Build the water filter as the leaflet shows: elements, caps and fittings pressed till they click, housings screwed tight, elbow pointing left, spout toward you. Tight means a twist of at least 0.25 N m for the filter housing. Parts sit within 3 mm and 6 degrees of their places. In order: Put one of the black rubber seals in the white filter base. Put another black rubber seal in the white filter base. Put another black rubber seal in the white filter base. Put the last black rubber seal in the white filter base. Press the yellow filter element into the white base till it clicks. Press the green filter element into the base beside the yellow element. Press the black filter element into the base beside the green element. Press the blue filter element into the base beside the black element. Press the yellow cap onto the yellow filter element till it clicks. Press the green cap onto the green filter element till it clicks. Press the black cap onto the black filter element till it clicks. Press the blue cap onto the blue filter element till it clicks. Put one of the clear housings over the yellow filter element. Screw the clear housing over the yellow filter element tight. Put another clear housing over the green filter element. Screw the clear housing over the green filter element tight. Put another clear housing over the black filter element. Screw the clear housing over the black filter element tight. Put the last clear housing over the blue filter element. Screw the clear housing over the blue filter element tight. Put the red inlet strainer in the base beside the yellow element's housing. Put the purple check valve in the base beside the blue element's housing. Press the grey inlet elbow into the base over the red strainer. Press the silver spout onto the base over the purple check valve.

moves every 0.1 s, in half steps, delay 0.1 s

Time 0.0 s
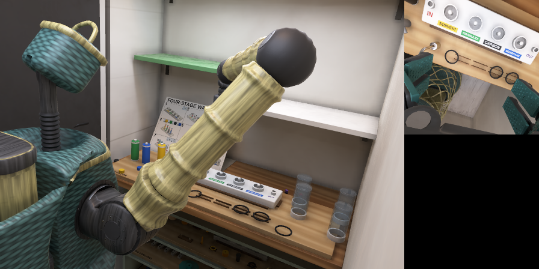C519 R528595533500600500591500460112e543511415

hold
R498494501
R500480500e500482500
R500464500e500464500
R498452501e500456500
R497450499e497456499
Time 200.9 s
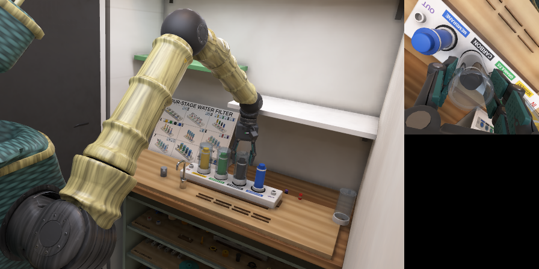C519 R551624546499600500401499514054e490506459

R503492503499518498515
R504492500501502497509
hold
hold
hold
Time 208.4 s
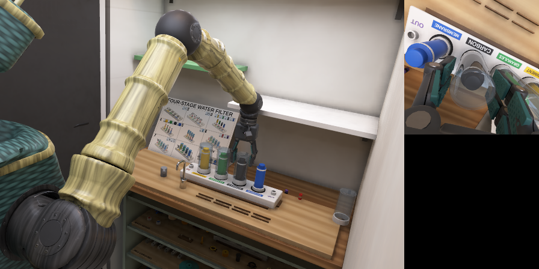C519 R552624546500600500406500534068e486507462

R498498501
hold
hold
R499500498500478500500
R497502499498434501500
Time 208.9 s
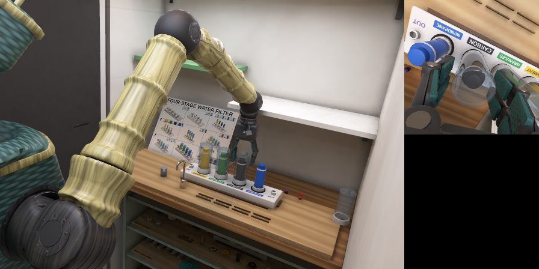C519 R552624546500600500405500532063e485506462

R500502500497402499500
R500500500499392498500e568498457
R498500501500388500500
R497500499500390500500
R498502501500392500500
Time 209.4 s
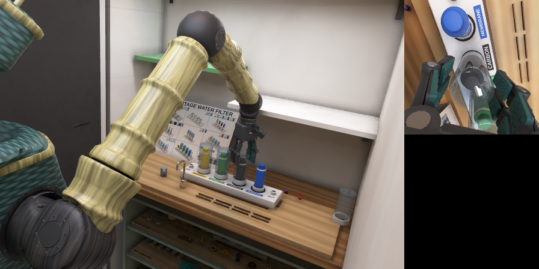C519 R552624546500600500418500443063e500506452

R498502501497390499500e570516461
R499500498497390499500
R499500498500390500500
R496500502500390500500
R496500502500390500500e563532469
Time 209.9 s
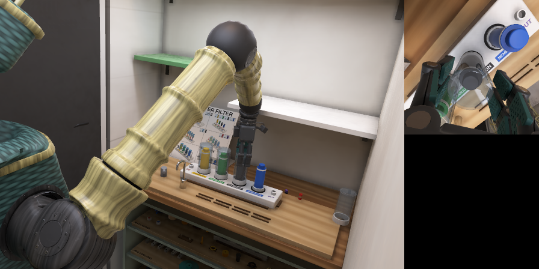C519 R552624546500600500508500400063e518510443

R498500501498388501500
R500502500500390500500
R498502501500390500500e555536475
R496500500500390500500
R498500501500390500500
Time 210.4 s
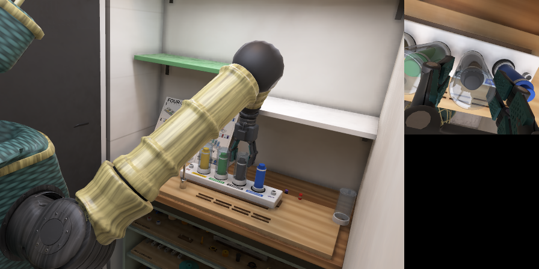C519 R551624546500600500591500458063e533519435

R497502499499390498500e543538483
R498500501499392498500
R498500501500392500500
R498498501500390500500e534538487
R497500499500390500500
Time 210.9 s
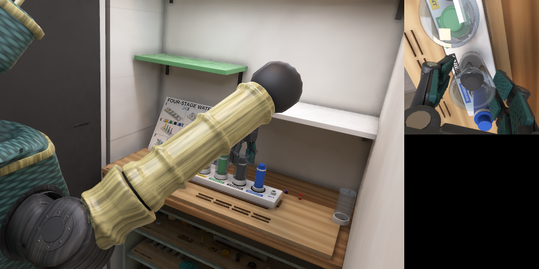C519 R552624546500600500582500557063e544529431

R498500501500392500500
R496500502500394500500e525534493
R496500502500394500500
R499500498499394498500
R500500500499408498500e518526496
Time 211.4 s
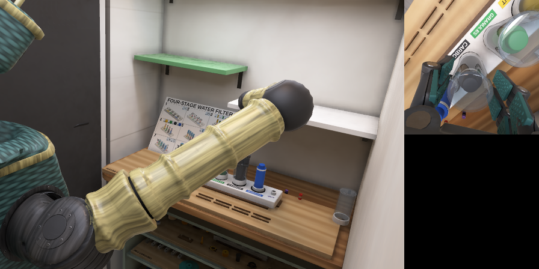C519 R552624546500600500494500600063e552538428

R497500499500448500500
R498500501
hold
hold
R498500501500500500483
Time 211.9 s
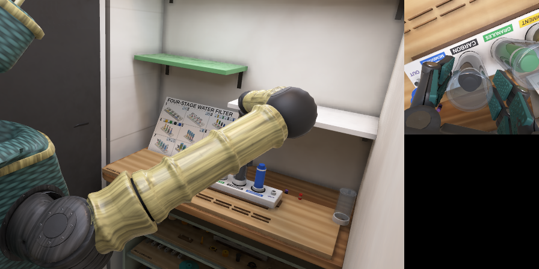C519 R552624546500600500462500592063e554542427

hold
hold
hold
R499498498
hold
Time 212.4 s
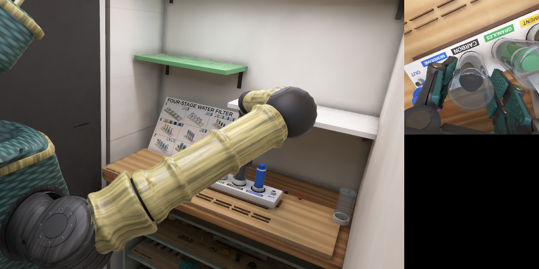C519 R552624545500600499462501592054e554542427

R496500502500512500500
R496500502500552500500
R498500501503588501500e486478504
R498500501502606499500
R498500501502610499500e478470506
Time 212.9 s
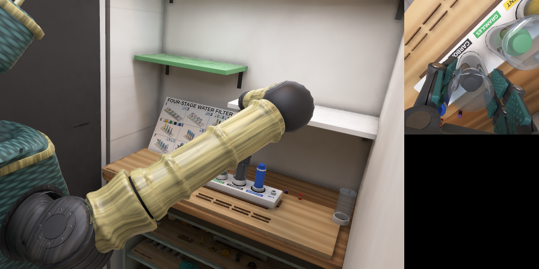C519 R552624546500600499507501600054e552539428

R497500499502608499500
R497500499502608499500
R497500499500610500500e473466508
R497500497500610500500
R498498496500610500500e467464511
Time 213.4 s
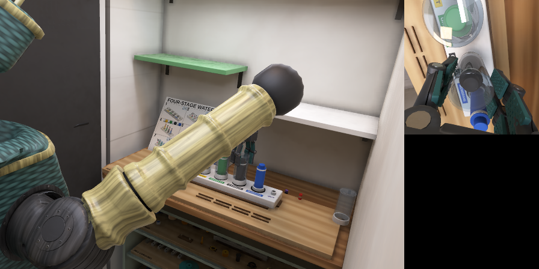C519 R552624546499600500589500545054e545530431

R497498495500610500500
R496498495500610500500e459462517
R496498495498610501500
R496498495498610501500e453466522
R496498495499610503500
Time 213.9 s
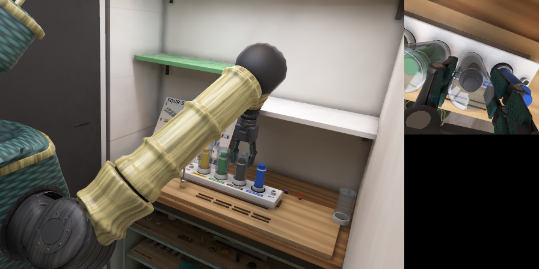C519 R552625546500600501584500446054e535520434

R496498495499610503500
R497496497499608503500e446468527
R497496497501610502500
R497496497501610502500e443474529
R497496499501610502500
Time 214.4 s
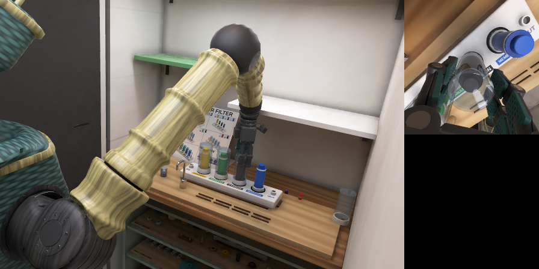C519 R552625546500600500497500400054e520511442

R497494499501610502500
R498494501502610499500e434482535
R498494501502604499500
R501492502502584499500
R501492502499566498500
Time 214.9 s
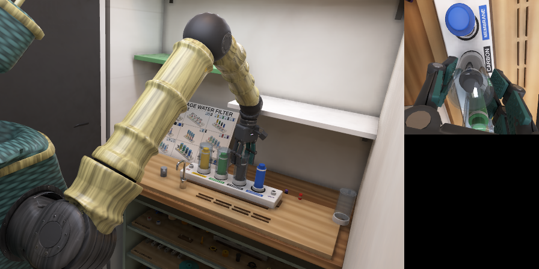C519 R551625545499600500414499448054e504507451

R501492502499556498500
R501492502501550497500e470496516
R501492502501530497500e484498508
R503492501501512497490e489498505
hold
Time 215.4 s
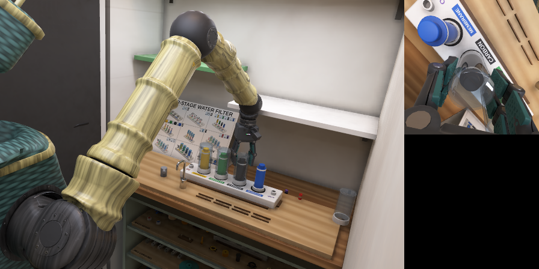C519 R551626546499600500401499485053e496506456

R502492499
hold
hold
R499498498500500500500
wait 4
R499498498
hold
hold
R499498498500500500515
R499498498500500500510
hold
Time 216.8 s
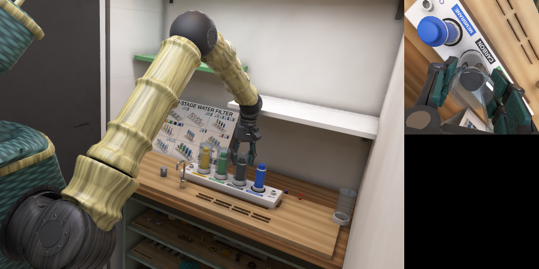C519 R551625546499600500401499486055e496506456

R498500501
hold
R500488500499502498500
R502470499
R502458490501498497500
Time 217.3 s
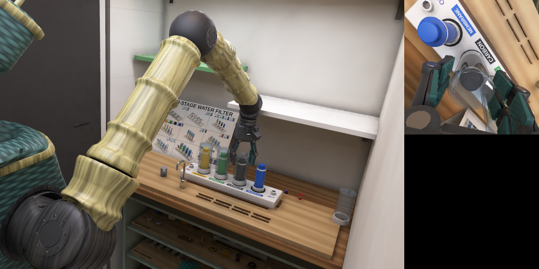C519 R551625546500600500401500486063e495506456

R503456479497494495507
R506464451494486487500
R512480420490476478500e458454462
R520498394485470472500e451454461
R530510383481466469500
